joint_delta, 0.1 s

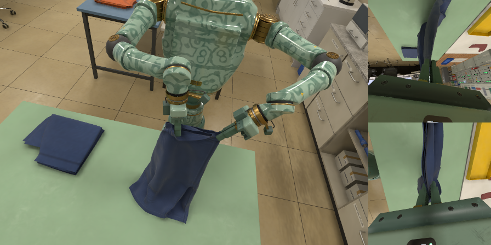R joints 82 15 -69 78 107 -112 -8, 546 -33 1175, 19 15 -97, 95 21 23, 7. L joints 98 42 -100 89 136 -56 134, 542 109 1192, 18 -66 -73, 97 0 24, 4. Torso joints 475. Base. Camera 1034 -22 1756, -68 1 -74, -15 98 14

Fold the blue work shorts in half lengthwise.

R488513485542503504553501 L492523491543479521511496
